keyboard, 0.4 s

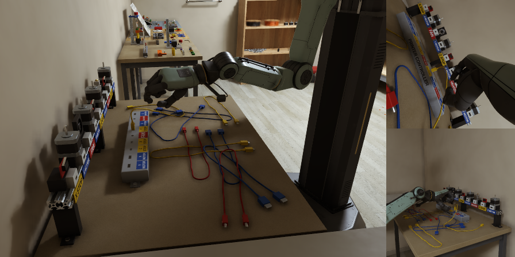R -133 347 910, -71 69 14, -62 -52 -59, 12, tips 22 34 129, 24 78 131, 8 53 89, -13 48 80. Base. Camera 434, 0 43 90, 100 1 0

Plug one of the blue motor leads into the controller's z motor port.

> d4 f3 w21 k13 e17 l2
